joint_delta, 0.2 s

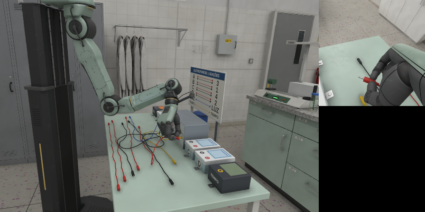R joints -4 16 100 -40 -113 109, 583 -101 130, 31 -6 -95, -43 -90 -8, 0, tips 22 43 128, 25 66 131, 8 54 76, -13 51 67. Torso joints 705. Base. Camera 680 -1023 528, -18 95 -25, 98 20 3

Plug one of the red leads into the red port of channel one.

R452462558523501481500t502515492i503485491m500500500r500500500 B500500500
